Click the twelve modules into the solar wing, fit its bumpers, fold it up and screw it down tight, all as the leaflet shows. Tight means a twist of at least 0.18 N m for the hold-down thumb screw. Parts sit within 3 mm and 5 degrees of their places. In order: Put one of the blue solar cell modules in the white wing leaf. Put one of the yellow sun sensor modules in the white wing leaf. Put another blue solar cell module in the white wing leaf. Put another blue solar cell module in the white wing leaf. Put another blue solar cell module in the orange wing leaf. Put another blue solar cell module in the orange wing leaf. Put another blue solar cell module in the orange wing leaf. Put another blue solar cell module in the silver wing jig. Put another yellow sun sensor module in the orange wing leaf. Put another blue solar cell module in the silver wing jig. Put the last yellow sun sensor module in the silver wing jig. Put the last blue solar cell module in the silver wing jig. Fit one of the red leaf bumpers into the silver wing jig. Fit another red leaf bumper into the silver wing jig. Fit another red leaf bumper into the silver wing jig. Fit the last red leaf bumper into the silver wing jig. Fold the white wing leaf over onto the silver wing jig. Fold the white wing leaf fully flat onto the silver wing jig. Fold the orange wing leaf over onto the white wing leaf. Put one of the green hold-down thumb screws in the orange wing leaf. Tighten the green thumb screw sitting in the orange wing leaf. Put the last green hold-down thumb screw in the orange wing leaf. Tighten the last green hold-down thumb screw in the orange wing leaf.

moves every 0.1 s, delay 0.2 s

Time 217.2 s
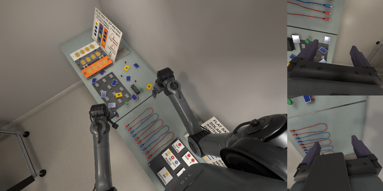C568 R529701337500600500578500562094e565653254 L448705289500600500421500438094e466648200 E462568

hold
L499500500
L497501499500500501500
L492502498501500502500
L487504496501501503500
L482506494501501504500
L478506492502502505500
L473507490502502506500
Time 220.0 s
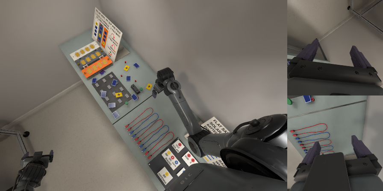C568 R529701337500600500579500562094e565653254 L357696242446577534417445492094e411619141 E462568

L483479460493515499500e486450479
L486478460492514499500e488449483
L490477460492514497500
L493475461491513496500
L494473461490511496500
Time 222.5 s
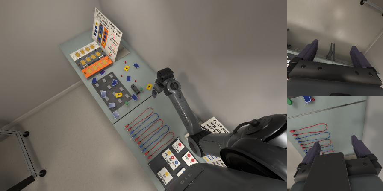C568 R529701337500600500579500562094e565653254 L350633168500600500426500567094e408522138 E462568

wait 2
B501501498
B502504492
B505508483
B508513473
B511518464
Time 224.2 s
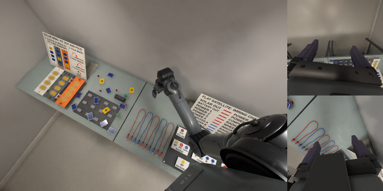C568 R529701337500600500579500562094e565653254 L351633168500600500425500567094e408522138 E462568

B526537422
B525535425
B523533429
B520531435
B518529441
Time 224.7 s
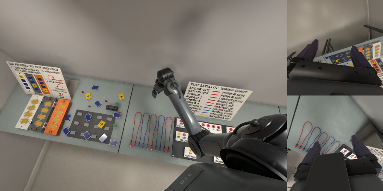C568 R528701337500600500579500562094e566653255 L350633168500600500426500567094e412522136 E462568

B517525448
B514521455
B511517464
B508513473
B505509483
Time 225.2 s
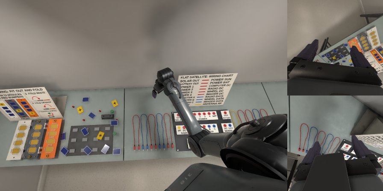C568 R529701337500600500579500562094e565653255 L350633168500600500426500567094e411522137 E462568

B502504492
hold
hold
hold
hold
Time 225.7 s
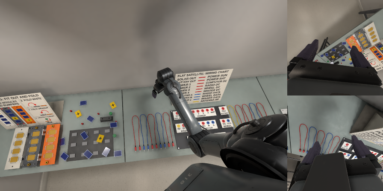C568 R529701337500600500579500562094e565653254 L351633168500600500425500567094e408522138 E462568

hold
R500500499500499499500
R499500497501497498500
R499499495502494497500
R498499492502492496500
R497500488503490494500
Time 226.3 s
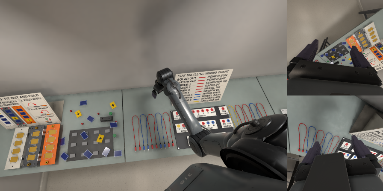C568 R529701336501600500578499563094e566653254 L351633168500600500425500567094e409522138 E462568

R496502483503487493500e521499499
R497504476503484492500e523498498
R497506469503482491500e528497498
R499509461502479490500e532495498
R503512452501477490500e534493498
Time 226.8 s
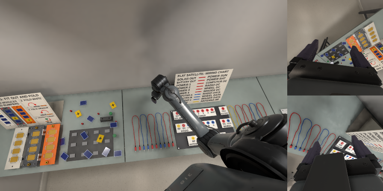C568 R527701330511599507563488576094e577652254 L351633168500600500425500567094e409522138 E462568

R507514442500475490500e536491497
R513516432498474490500e538489497
R521516422495472490500e539486497
R531514413493471491500e540482496
R542511407491471491500e540479497
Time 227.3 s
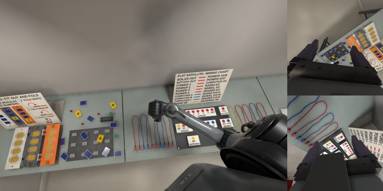C568 R530708299526595519517477596094e597647254 L351633168500600500425500567094e409522138 E462568

R553505403488471491500e540477498
R563496401486472492500e539474499
R572486401484473492500e537471500
R579476403481474492500e535469501
R582465401474471492500e533469498
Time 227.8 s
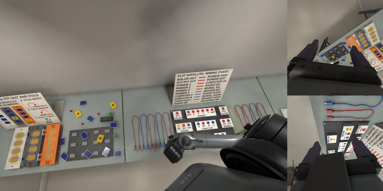C568 R555712248531594518461495592094e619635254 L351633168500600500425500567094e409521138 E462568

R581453399467467492500e530469494
R580441402464467492500e526469494
R576431414464470493500
R571424428464474495500
R564421441466477495500
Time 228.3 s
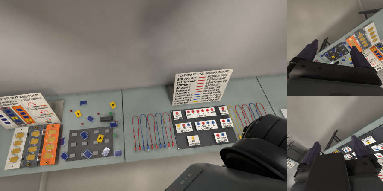C568 R598690195540591491421540546094e635619255 L351633168500600500425500567094e409521138 E462568

R556422454469480496500
R547426465472484497500
R538435476476487497500
R530445483480490497500
R522456489485493498500
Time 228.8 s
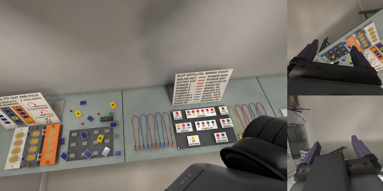C568 R629652167555574462417555486094e644605254 L351633168500600500425500567094e409522138 E462568

R515470493489495499500
R508484496494498499500
R503494499
hold
hold
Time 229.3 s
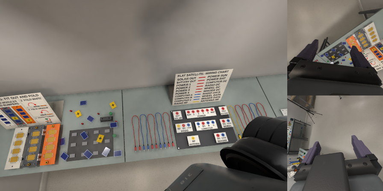C568 R642627160564559451423549458094e647599255 L351633168500600500425500567094e409522138 E462568

hold
B500498497
B501494488
B502488476
B504482464
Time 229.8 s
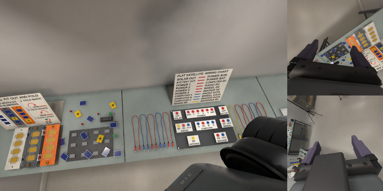C568 R642626160564559451423549458094e646599256 L350633168499600500425500567094e409521138 E462568

B505476454
B505471445
B505467437
R500500500 B505465431
B505463426
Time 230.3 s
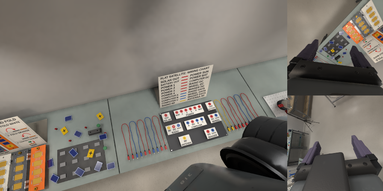C568 R642627160564559451423549458094e647599255 L350633168500600500426500567094e409522138 E462568

B506461424
B506461423
B506462425
B505463428
B505466433
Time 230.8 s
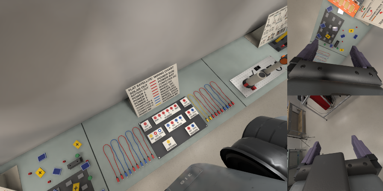C568 R642627160564559451423549458094e644599257 L350633168500600500426500567094e409522133 E462568

B505470440
B504474449
B504479459
B503484469
B502490481
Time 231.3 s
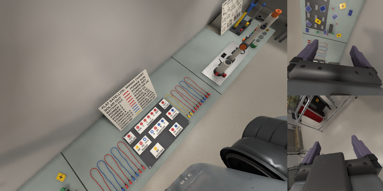C568 R642627160564559451423549458094e645599256 L351633168500600500425500567094e409522136 E462568

B501496492
hold
hold
hold
hold
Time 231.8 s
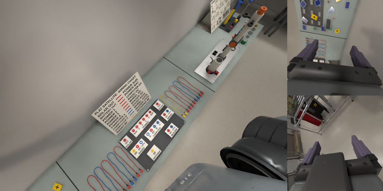C568 R642627160564559451423549458094e647599255 L350633168499600500425500567094e409521138 E462568

hold
E505499
E521497
E546493
E575489
E603485
E627482
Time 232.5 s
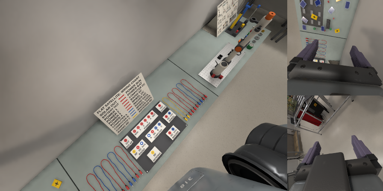C567 R639627153562559448421549462094e647599248 L348633175500600500429500570094e404522143 E464567

E646479
E659477
E667475
E667475
E662476
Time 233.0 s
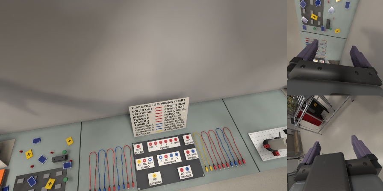C562 R565628086520559422414549515094e628600158 L342634274500600500483500599094e369523215 E500562

E650478
E632481
E608484
E581488
E550493
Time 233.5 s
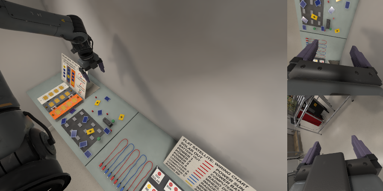C554 R419631094448559438463549579094e514603084 L442637385500600500570500571094e409526328 E555554

hold
hold
hold
hold
hold
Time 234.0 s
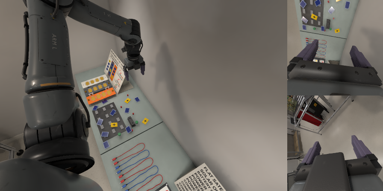C552 R383631122432559456486549586094e472604086 L488638394500600500588500548094e440526349 E571552

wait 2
R500501500 L500501500
R500504500e500504500 L500504500e500504500
R500508500e500508500 L500507500e500508500
R500511500e500511500 L500511500e500511500
R500513500e500514500 L500513500e500514500
R500517500e500517500 L500517500e500517500
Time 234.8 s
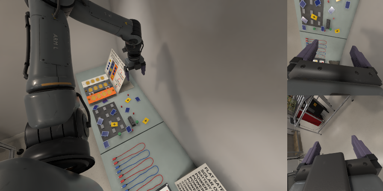C552 R382632123432559456487549586094e471603086 L488638394500600500588500548094e441526350 E572552

R500520500e500519500 L500520500e500519500
R500522500e500521500 L500523500e501521501
R500525500e501523501 L500526500e500524502
R500523500e500522500 L500523500e500522501
R500520500e500521500 L500520500e500520500
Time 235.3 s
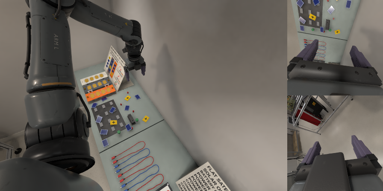C552 R382633123432559456487549586094e471603086 L488639395500600500588500548094e441526350 E572552

R500519500e500520500 L500519500e500520500
R500520500e500520500 L500520500e500520500
R500520500e500520500 L500520500e500520500
R500520500e500520500 L500520500e500520500
R500520500e500520500 L500520500e500520500
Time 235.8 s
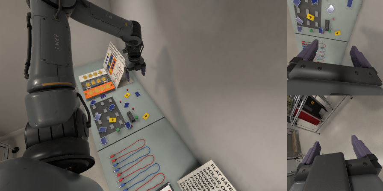C552 R382633123432559456487549586094e471604086 L488639395500600500588500548094e441527350 E572552

R500520500e500520500 L500520500e500520500
R500520500e500520500 L500520500e500520500
R500519500e499520500 L500519500e500520500
R500520500e500521500 L500520500e500520500
R500521500e500521500 L500520500e500520500
